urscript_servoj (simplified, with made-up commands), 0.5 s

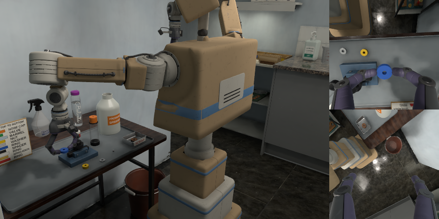R joints 160 22 -137 104 -64 56 -163, 355 -254 401, 0 0 -100, 79 -61 0, 126, tips 0 -74 146, 0 74 147. L joints 103 58 -118 103 -70 2 43, 365 409 103, 1 0 -100, 1 100 0, 29, tips 0 24 130, 0 -22 130. Torso joints 454. Base. Camera -536 884 645, 60 -72 -35, -76 -64 2
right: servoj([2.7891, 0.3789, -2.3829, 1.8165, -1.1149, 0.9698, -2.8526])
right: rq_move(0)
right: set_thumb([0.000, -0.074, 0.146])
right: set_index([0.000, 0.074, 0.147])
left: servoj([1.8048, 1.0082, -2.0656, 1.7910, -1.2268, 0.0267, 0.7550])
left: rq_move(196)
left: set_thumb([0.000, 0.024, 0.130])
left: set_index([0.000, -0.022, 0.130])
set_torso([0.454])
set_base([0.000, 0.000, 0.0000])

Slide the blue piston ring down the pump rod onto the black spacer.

right: servoj([2.7885, 0.3798, -2.3822, 1.8175, -1.1144, 0.9679, -2.8515])
left: servoj([2.0241, 0.7555, -2.1135, 1.7216, -1.2848, 0.2585, 0.9133])
left: rq_move(228)
left: set_thumb([0.000, 0.018, 0.128])
left: set_index([0.000, -0.014, 0.127])
set_base([0.000, 0.000, 0.0001])
